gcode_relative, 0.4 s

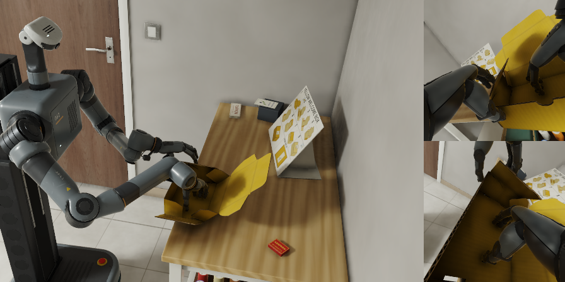R 587 4 798, 2 0 -100, 31 95 1, 74, tips 15 2 124, 28 91 125, 6 94 124, -17 94 121. L 538 139 867, 48 8 -87, -82 -31 -48, 67, tips 14 -5 124, 27 -87 125, 6 -89 124, -16 -85 121. Base. Camera 751 -1263 1870, -7 85 -53, 99 12 6

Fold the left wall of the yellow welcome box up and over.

T1 G91 G1 X0.0 Y0.0 Z0.0 A0.0 B0.0 C0.0 S77.8
T2 G91 G1 X7.3 Y-3.4 Z-8.4 A-6.6 B7.6 C-9.7 S69.9
T2 M100 (thumb) -0.9 3.1 -0.7
T2 M100 (index) 0.3 -2.1 0.4
T2 M100 (middle) 0.0 -1.5 0.1
